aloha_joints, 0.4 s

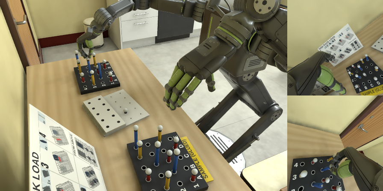R joints 96 46 -98 82 -121 78 -100, 615 -332 141, -1 0 -100, 78 -63 -1, 6, tips 16 35 124, 23 56 125, 7 57 126, -10 40 66, -21 39 59. L joints 104 67 -64 97 -98 96 -152, 477 370 360, 0 0 -100, -100 0 0, 96, tips 15 12 123, 21 -106 124, 4 -106 125, -13 -107 122, -28 -104 102. Torso joints 372. Base. Camera 736 717 678, -30 -73 -61, -93 38 0
[1.817, 1.166, -1.111, 1.700, -1.713, 1.679, -2.651, 1.00, 0.015, 0.012, 0.123, 0.021, -0.106, 0.124, 0.004, -0.106, 0.125, -0.013, -0.107, 0.122, -0.028, -0.104, 0.102, 1.682, 0.802, -1.718, 1.431, -2.115, 1.367, -1.752, 0.06, 0.016, 0.035, 0.124, 0.023, 0.056, 0.125, 0.007, 0.057, 0.126, -0.010, 0.040, 0.066, -0.021, 0.039, 0.059, 0.372, 0.000, 0.000, 0.000]

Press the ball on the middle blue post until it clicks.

[1.817, 1.162, -1.112, 1.696, -1.715, 1.679, -2.652, 1.00, 0.015, 0.012, 0.123, 0.021, -0.106, 0.124, 0.004, -0.106, 0.125, -0.013, -0.107, 0.122, -0.028, -0.104, 0.102, 1.666, 0.800, -1.724, 1.427, -2.122, 1.353, -1.745, 0.00, 0.016, 0.040, 0.122, 0.023, 0.053, 0.124, 0.006, 0.052, 0.124, -0.010, 0.040, 0.063, -0.021, 0.039, 0.056, 0.372, 0.000, 0.000, 0.000]
